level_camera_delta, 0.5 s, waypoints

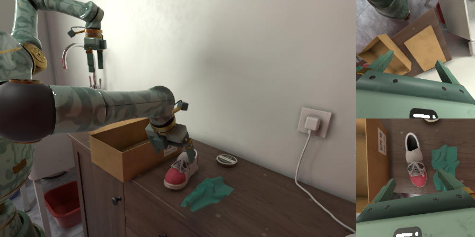R -1 332 633, 23 89 40, 88 -1 -48, 110. L -343 118 983, 0 100 0, -2 0 100, 110. Camera 450, 1 32 95, 100 -3 0

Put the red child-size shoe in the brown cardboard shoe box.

R507505514501501500480 L500500500
